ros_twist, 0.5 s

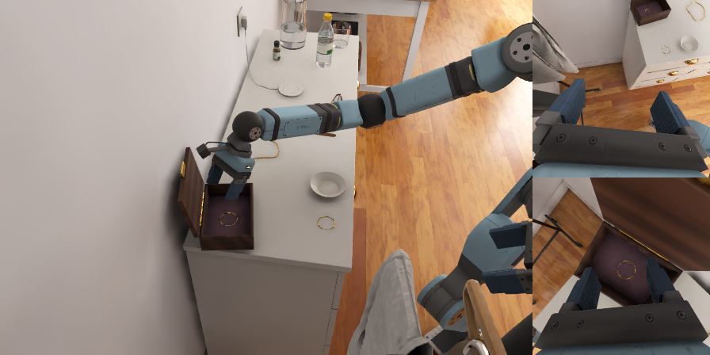R 703 -613 145, 52 5 -85, 12 -99 1, 66. L 530 -16 362, 39 -66 -64, -89 -45 -8, 94. Camera 1085 116 962, -42 -59 -69, -81 58 0

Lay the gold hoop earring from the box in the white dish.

right_twist: {linear: {x: 0.005, y: 0.003, z: -0.100}, angular: {x: -0.01, y: 0.17, z: 0.15}}
right_gripper: {position: 0.066}
left_twist: {linear: {x: 0.000, y: 0.000, z: 0.000}, angular: {x: 0.00, y: 0.00, z: 0.00}}
left_gripper: {position: 0.094}
